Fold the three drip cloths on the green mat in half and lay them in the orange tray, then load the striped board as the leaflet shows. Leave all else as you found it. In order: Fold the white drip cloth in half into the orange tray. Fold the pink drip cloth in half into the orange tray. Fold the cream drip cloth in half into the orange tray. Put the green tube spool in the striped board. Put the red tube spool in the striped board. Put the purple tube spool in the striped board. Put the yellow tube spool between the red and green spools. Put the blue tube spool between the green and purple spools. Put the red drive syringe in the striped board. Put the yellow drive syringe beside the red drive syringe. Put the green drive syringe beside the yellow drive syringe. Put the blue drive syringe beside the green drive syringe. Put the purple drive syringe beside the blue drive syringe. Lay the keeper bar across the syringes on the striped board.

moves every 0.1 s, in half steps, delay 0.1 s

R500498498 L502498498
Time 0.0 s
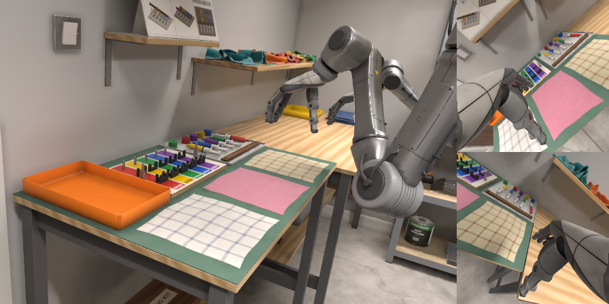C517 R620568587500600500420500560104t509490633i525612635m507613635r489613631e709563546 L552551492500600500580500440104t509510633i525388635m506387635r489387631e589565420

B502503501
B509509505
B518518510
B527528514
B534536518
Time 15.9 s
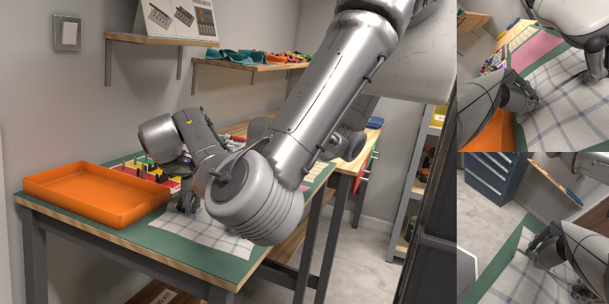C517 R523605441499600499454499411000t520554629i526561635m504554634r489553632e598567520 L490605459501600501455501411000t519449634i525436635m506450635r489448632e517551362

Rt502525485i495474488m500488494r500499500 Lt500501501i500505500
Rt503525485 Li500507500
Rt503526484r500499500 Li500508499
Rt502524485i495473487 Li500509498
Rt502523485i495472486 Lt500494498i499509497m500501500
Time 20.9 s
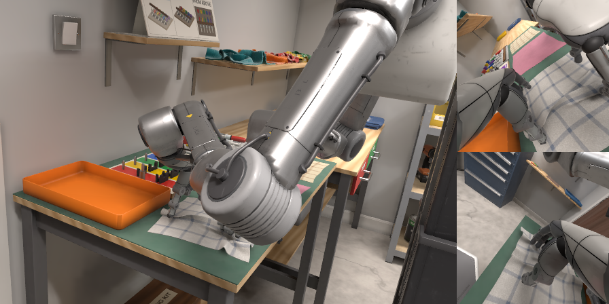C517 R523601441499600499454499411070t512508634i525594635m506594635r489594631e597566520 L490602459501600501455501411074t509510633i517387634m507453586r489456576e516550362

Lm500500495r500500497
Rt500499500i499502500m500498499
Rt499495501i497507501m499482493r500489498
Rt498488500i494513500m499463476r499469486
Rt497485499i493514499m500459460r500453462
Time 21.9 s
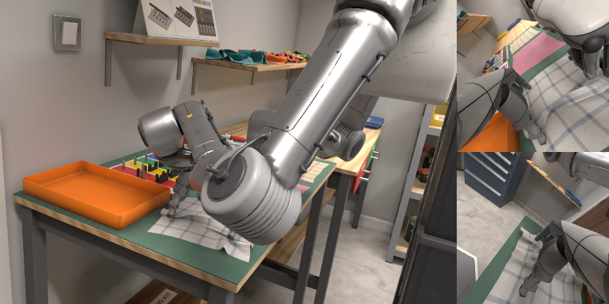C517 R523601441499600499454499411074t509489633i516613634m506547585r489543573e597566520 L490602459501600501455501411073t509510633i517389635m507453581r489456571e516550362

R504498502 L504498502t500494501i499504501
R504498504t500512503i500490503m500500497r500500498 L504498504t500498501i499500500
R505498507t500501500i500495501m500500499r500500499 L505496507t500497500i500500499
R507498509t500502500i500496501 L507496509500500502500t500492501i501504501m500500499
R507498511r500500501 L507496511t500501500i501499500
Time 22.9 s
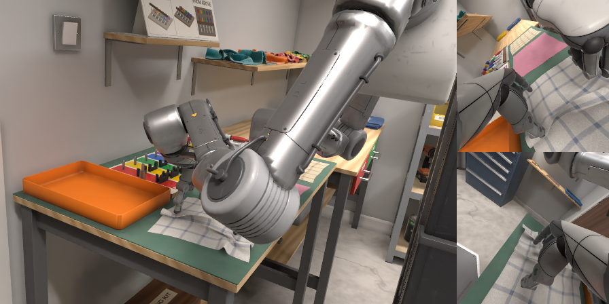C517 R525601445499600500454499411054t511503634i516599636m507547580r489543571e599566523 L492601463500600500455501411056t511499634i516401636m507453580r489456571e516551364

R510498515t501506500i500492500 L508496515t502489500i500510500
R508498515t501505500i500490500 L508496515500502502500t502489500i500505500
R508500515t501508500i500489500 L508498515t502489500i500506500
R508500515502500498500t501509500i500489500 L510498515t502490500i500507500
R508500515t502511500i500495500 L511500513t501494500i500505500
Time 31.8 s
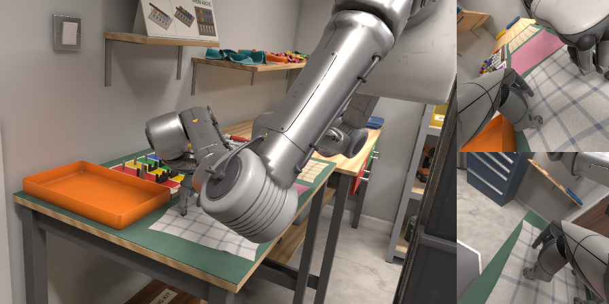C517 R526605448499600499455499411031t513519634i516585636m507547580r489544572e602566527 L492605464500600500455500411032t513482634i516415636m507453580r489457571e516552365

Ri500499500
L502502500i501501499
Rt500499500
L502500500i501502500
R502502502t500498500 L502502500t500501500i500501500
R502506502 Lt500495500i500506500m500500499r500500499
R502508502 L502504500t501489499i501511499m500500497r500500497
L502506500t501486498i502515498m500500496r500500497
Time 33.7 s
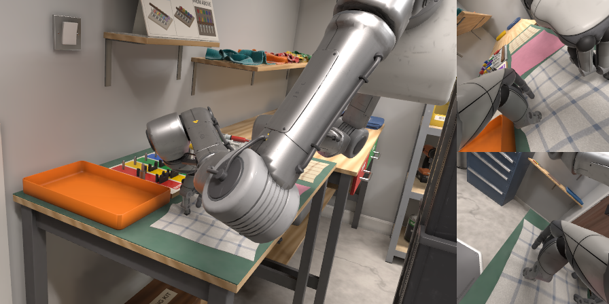C517 R527605448500600499454499411030t513519634i516583635m507547580r489544572e601566527 L493605464500600501455501411019t515473633i516422635m507453575r489456566e516552365

Lm500500502
Rt500497500i500499500 Lt500501500r500500501
R502508502500500500500t500503500i500496500 L498506498t500494499i501510499
Rt501504500i500495500 Lt501484496i503520496m500500498r500499498
R502506502i500495500 L498504498t502475492i504529491m500500497r500500497
Ri500494500 Lt502478493i504528491m500500497r500500497
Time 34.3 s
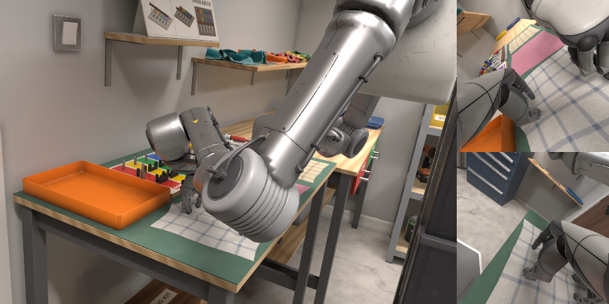C517 R527605448500600499454499411030t513519634i516583636m507547580r489544572e601566527 L493606464500600501455501411006t516463632i517430634m507453576r489456568e516552366

Rt501505500 L502502498t500485495i502516494m500500497r500500497
Ri500493500 Lt500488496m500500497r500499497
Rt500501500i500497499 L502504500t500487495i502513495m500500497r500499497
Rt501513498i502485497m500500498r500500498 Lt500486495i502514495m500500497r500499497
Rt502524495i503475494m500500496r500500497 Lt500488495i502511496m500499497
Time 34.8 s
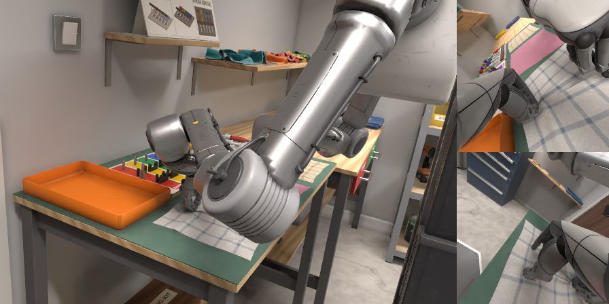C517 R527605448500600499454499411028t513519634i516580636m507547580r489544572e602566528 L492606464500600500455500411000t518454630i519445630m507453571r489455563e516552365

Rt503531492i504472491r500500497 Lt500487495r500499498
Rt503529492i503480493m500500497r500500497 L502504500t500486494i502513494m500499498
Rt501517494i502489496m500500497r500500497 Lt500486494m500499499r500499499
Rt500513496i501491497m500500497r500500497 Lt500486494m500499499
R502502500t500514495i500489496m500500497r500500497 Lt501486494
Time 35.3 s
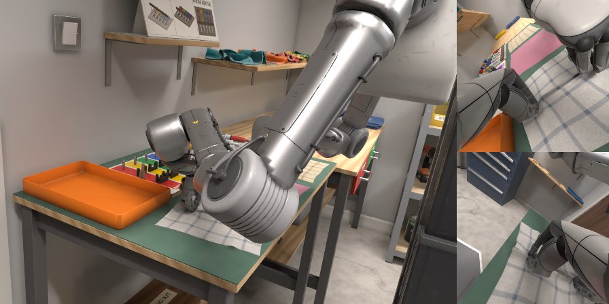C517 R527606449500600500454499411000t517541630i520556630m507547575r489544567e602566528 L492606464500600500455500411000t518454630i518444631m507452568r489454560e516552365

R502504500t500515495m500500497r500501497 Lt501485494
R502506500t501515495i502489496m500500497r500501497 Lt501485494i503515494
Rt500515494m500500497r500501497 Lt501484493i503515493
Rt500516494i502488495m500500497 L500506500t501484493i503516493
Rt501516494i501487494m500501498r500501498 Lt501483493i502517492
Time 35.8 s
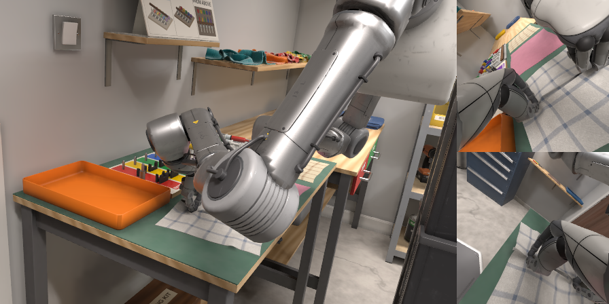C517 R527606448500600499454499411000t517542631i520555631m507547570r489545562e602566528 L492606464500600500455500411000t518454631i520444632m507451568r489454560e516552366

Rt501516494m500501498 L502506498t501483493
Rt501517493i503485493m500502499r500502499 Lt501483493
Rt501517493m500501499 Lt501483492
R504504502t501518493i503484493 L502504500t501483492
Rt501518493 Lt501483492
R504506502t501518493i503483493 Lt501483493
Rt501519492i503482492 Lt501483493
R504506502t501519493 Lt501483492
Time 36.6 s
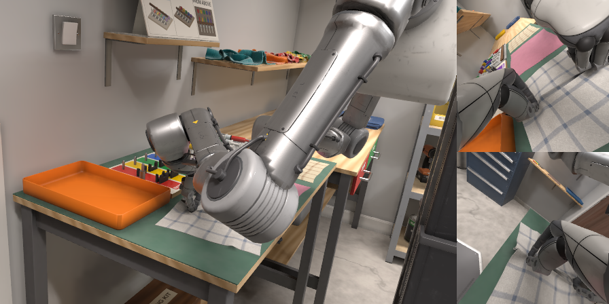C517 R526606448499600499454499411000t518543631i518556632m507549567r489547560e602566528 L492606464500600500455500411000t518453631i518443632m507451568r489454560e516552366

Rt502519492i504481491 Lt501482492i503518492
Rt501518493 Lt501482492
Rt501518493i503480491 Lt501482492
Rt501517493 Lt501482492i501519491
Rt501518492 Lt501482492
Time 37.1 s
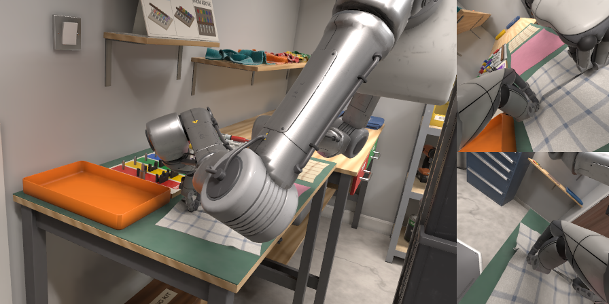C517 R526606448499600499454499411000t518546631i518555633m507549567r489547560e602566527 L492606464500600500455500411000t518453631i522444633m507451568r489454560e516552366

R504504502t501519491i503478489 L502502498t501481492
R504500502t502519492 L502498498t501481492
R504494502t501519492 L502492500t502480492
R502488500t502520491 L502486500t502480491
R502482500t502520491 L502478502t502480491i504520491
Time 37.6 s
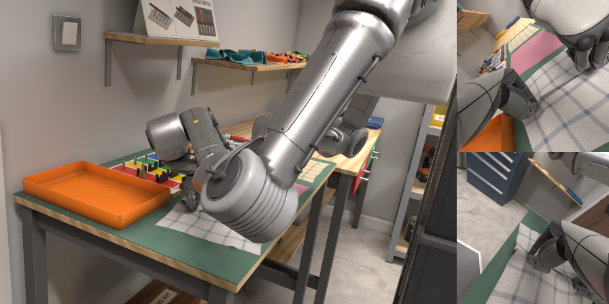C517 R527605448500600499454499411000t518545632i519555634m507549567r489547560e602566528 L492605464500600500455500411000t518454632i518444633m507451568r489454560e516552365

R502478500t502521491 L504476500t502480491i504521490
R502478500t499496503i498503502m500498513r500496511 L502478500t502480491
R502488500500500498500t500498503i499501502 L502488500t499505502i499495502m500502513r500503511
Rt500500502i500499501r500498509 Lt499501502i499499502
Rt501504500i501495499
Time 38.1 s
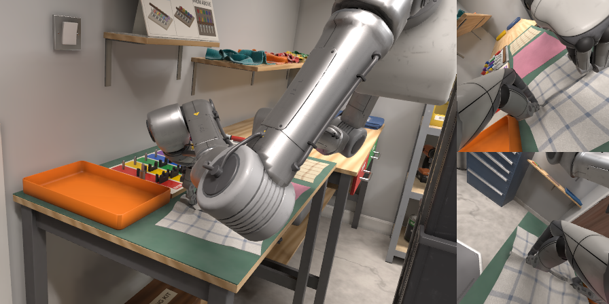C517 R527601448500600499454499411000t517543634i518558636m507546577r489543568e600565528 L492601464500600500455500411000t518454632i518443634m507452570r489455562e515550364

R502498498t500504499 L500498498t499505501i499496501m500500502
R497498490t500501499i500498499 L497498490i500496500m500499500
R490498477i500500499 L492498479t500502500i500499500
R486498466500500502500t499497500i499505500 L485498468t500503500i500498500
R482498462t500499500i500502500 L482500462502500500500
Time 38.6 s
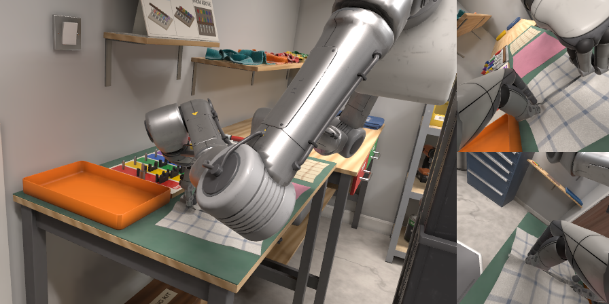C517 R525601446501600499454500411000t517543635i518557636m507547580r489544571e599566526 L491601462500600500455500411000t517460634i517438636m507453580r489457571e515550363

R482498462t499496500i499504500 L482500462t499505500i499495500
R484498466t499494500i499506500 L486502466t499506500i499494500
R489506473t499491500i499509500 L489506473
R492512479 L492512479
R496514485 L493514487500500500500
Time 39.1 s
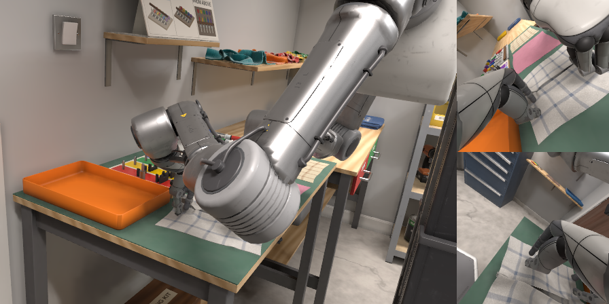C517 R521601437500600500454500411003t516536635i517565635m507547580r489544571e593566519 L487601453500600501455501411008t516466634i516433636m507452580r489457571e515546356

R499514492 L497514492
R500508496 L500508496
hold
hold
hold
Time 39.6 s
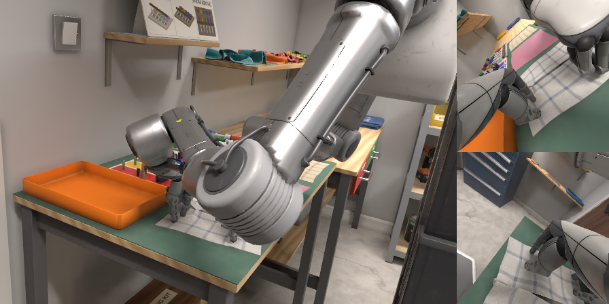C517 R520604435500600499454499411009t516533635i517568636m507547580r489544571e592566517 L486604451500600501455501411009t516467634i516432636m507452580r489457571e515546355

R504500500 L502500502
R504502500
R502504502
hold
R502502500
R502502500 L504500500
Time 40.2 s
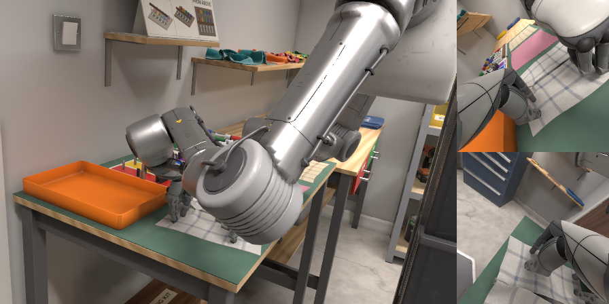C517 R520605435500600499454499411009t516533635i517568636m507547580r489544571e593566517 L486605451500600501455501411009t516467634i516432636m507452580r489457571e515546355

R502502498 L502500498
R500504496 L501500494
R497504490t500501500 L495500489
R496502485i499501500 L494500485
R492502483t501504499 L492500483
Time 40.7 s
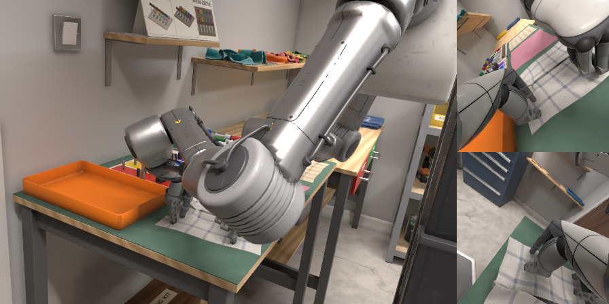C517 R519605434500600500454500411013t515528635i517568635m507547580r489544571e592566516 L485605450500600501455501411009t516467634i516432636m507452580r489457571e515545354

R490502481t501507498 L492500481
R490502479498500502500t502509498 L492500481
R492500479t502509498 L492500481
R494500481 L494500481
R492500481t501507499 L494500481
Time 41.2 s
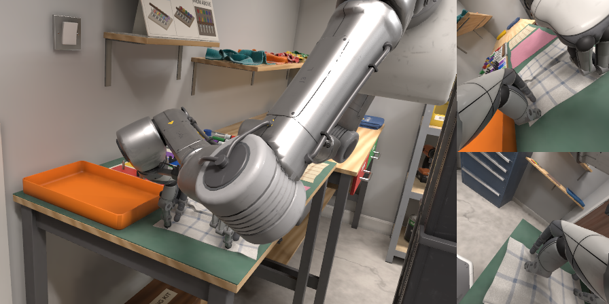C517 R517605429500600499454499411008t516534634i516568635m507547580r489544571e589566512 L482605445500600501455501411009t516467634i516432636m507452580r489457571e515543352

R492500483t500499500i500501500 L494500483
R493502487t499497501 L494502485
R497502490t499496501 L495502489t500502500i500501499
R499504494t499497501 L497502492
R498504496 Lt500501500
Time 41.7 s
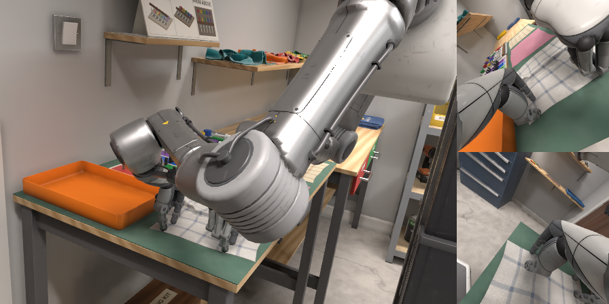C517 R515605425500600499454499411009t516532634i517568635m507547580r489544571e587565508 L481605441500600501455501411010t516467634i516429636m507452580r489457571e515542349

L500500498i501503499
Rt501502500 Lt500499500
Lt500493498i501507498m500501498r500500499
Lt501488497i502512497r500500497
R502502502i500501500 L502496502t501490498i501509498m500500498
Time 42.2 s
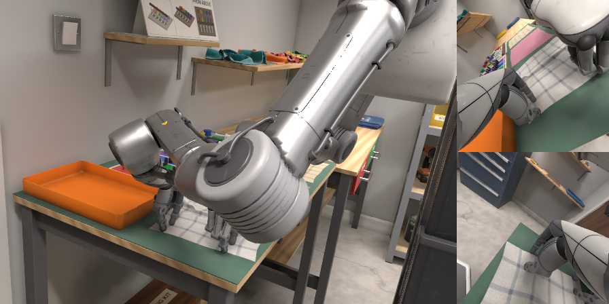C517 R515605424500600499454499411011t515530635i517568635m507547580r489544571e586565508 L481605440500600501455501411003t516463633i517435634m507453579r489456571e515541349

R502500504t501504499 L502492502t499500500i499500500r500500499
R502494504t501502499i500502500 L502488502500502500500t498511502i498489503m499500502r500500502
R500488502t501503499i500501500 L504486502t498510502i498490503r500500503
R502486502t499497500i499504500 L504484502t499509502i499491502
R503486506t500498500i500501500 L504484504t499503501i499497501
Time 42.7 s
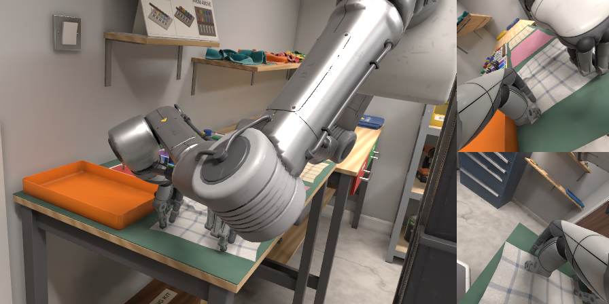C517 R514604425500600499454499411009t516533634i517570635m507547580r489544571e586565508 L481603441500600501454501411007t516466634i517433635m506453580r489457571e514541349

R509486513t499495500i499504500 L507484511t500504500i500496500
R512484521t500497500i500502500 L512484519
R515488528t499496500i499504500 L517488528
R517492530i500503500 L517492530
R520496534t499496500i500504500 L519496532t499503500i499497500
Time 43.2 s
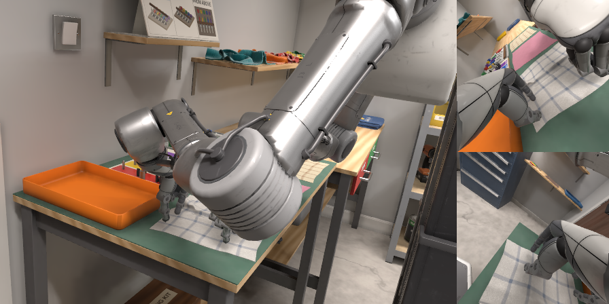C517 R516601429499600499454499411017t515527634i516574635m507547580r489544571e588565511 L483600445500600501454501411014t515471634i517428635m506453580r489456571e513541350

R522498537t500498500i500502500 L520496536t500502500
R522500539t499496500i500503500 L522498539t499503500i499496500
R522500541t500499500 L522500541
R522500541t499496500i500504500 L522500539t499503500i500497500
R522500539t500498500i500502500 L520500536t500502500
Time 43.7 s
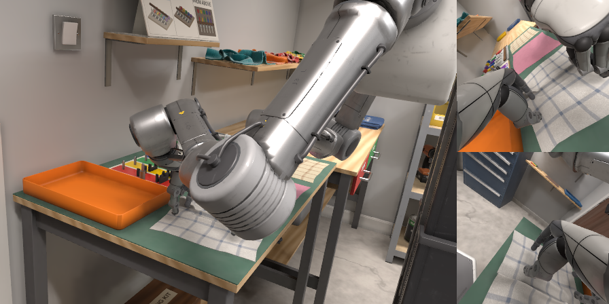C517 R521601439499600499454499411023t514524634i516579635m507547580r489544571e593566520 L487600454500600501454501411019t515474634i516424635m506453580r489456571e513545356

R519502532t499496500i500503500 L517498530t499503500i500497500
R515502526t500499500i500501500 L516500524t500501500i500498500
R510502517t500496500i500503500 L512502517t500503500i500497500
R509502513t499494500i500506500 L509502511t499506500i500494500
R505506509t499491500i500509500 L505504507t499509500i500492500
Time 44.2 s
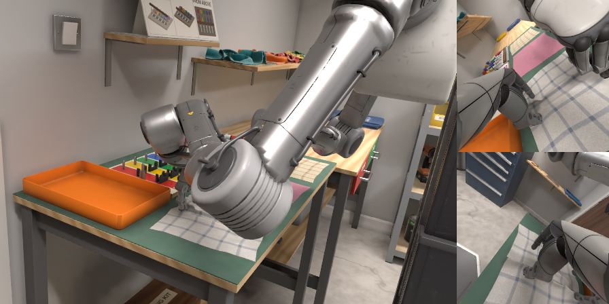C517 R525601445499600499454499411029t513519634i516583635m507547580r489544571e598565526 L491601461500600501454501411025t514477634i516420636m506453580r489456571e513548361

R505510507t498489500i500511500 L504508504t498511500i500490500
R504512502t499491500i500509500 L504512504t498511500i500489500
R504510502t499494500 L504512502t499509500i500491500
R502508502 L504510502t499506500
R502508502 L504508500500500500500
